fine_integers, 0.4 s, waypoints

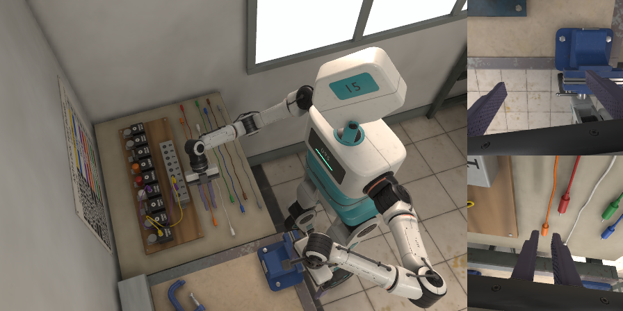R 534 -156 65, 9 59 -80, -99 15 0, 21. L 399 300 281, 0 0 -100, 0 -100 0, 128. Base. Camera 742 540 1576, -22 -48 -85, -89 45 -2
53409,-15606,6464,-16921,19709,5660,2068,39923,30005,28068,31416,2,5,12800,0,0,0

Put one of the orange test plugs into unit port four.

54034,-11342,2462,-16910,19637,5608,2068,39928,30000,28063,31414,3,1,12800,-1,-1,3
